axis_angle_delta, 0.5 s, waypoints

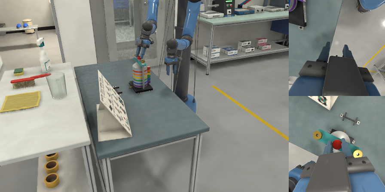R 680 132 250, 49 4 -87, 9 -100 0, 31. L 539 319 121, 0 0 -100, -91 40 1, 44. Base. Camera 1893 1248 822, -66 -58 -48, -65 76 -2

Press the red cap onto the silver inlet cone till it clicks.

right position: -0.1 0.0 0.3; rotation: 0.22 0.97 -0.13 0.8; gripper: 4.7
left position: 0.1 0.0 0.0; rotation: -1.00 0.01 0.05 0.4
base: 0.0 0.0 0.0
